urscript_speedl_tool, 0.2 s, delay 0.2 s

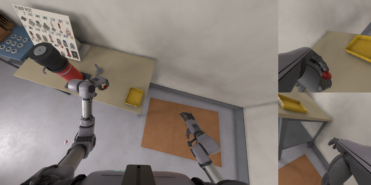R 342 752 8, 0 100 0, -13 0 99, 96, tips 15 -37 108, 29 132 104, 5 133 105, -19 133 102, -45 124 83. L -262 659 288, 0 100 1, -55 1 -83, 20, tips 15 -29 124, 22 -63 125, 5 -64 125, -12 -42 56, -28 -39 51. Base. Camera 824, 0 94 35, 100 0 0

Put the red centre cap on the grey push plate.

speedl(in_tool([0.000, 0.000, 0.000, 0.00, 0.00, 0.00]), a=5) # right
rq_move(0) # right
set_thumb([0.000, 0.000, 0.000]) # right
set_index([0.000, 0.000, 0.000]) # right
set_middle([0.000, 0.000, 0.000]) # right
set_ring([0.000, 0.000, 0.000]) # right
set_little([0.000, 0.000, 0.000]) # right
speedl(in_tool([-0.157, 0.011, -0.180, 0.00, 0.00, -0.40]), a=5) # left
rq_move(241) # left
set_thumb([0.000, 0.000, 0.000]) # left
set_index([0.000, 0.000, 0.000]) # left
set_middle([0.000, 0.000, 0.000]) # left
set_ring([0.000, 0.000, 0.000]) # left
set_little([0.000, 0.000, 0.000]) # left
set_base([0.000, 0.000, 0.00])
